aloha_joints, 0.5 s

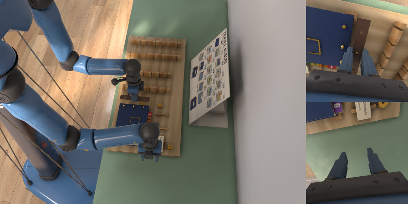R joints -2 13 93 0 -107 95, 513 -202 101, 0 0 -100, 100 -6 0, 48. L joints -16 1 107 0 -108 12, 426 121 91, 0 1 -100, 7 100 1, 23. Torso joints 751. Base. Camera 545 -805 1399, -2 57 -82, 100 4 0
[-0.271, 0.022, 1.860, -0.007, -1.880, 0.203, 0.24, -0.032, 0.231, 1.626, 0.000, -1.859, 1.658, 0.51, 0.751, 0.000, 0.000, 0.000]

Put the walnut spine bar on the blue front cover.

[-0.326, 0.030, 1.848, 0.000, -1.873, 0.269, 0.00, -0.032, 0.231, 1.623, 0.000, -1.857, 1.658, 0.51, 0.751, 0.000, 0.000, 0.000]
